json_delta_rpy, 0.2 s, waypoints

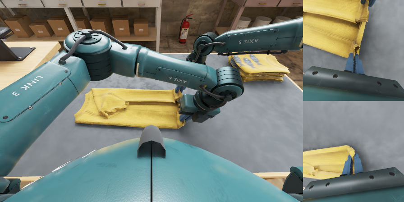R 477 -121 885, -4 24 -97, -2 -97 -24, 7. L 335 -120 884, 13 23 -96, -1 -97 -24, 4. Base. Head 0 52. Camera 104 0 1281, 62 0 -79, 0 -100 0

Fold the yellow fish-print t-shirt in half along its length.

{"right": {"position": {"x": -0.1, "y": 9.2, "z": 7.1}, "rotation": {"roll": -0.5, "pitch": 0.0, "yaw": 0.0}, "grip": 0.05}, "left": {"position": {"x": 0.5, "y": 9.1, "z": 7.8}, "rotation": {"roll": -0.5, "pitch": 0.0, "yaw": 0.0}, "grip": 0.00}, "base": {"forward": 0.0, "left": 0.1, "turn_left": 0.0}}
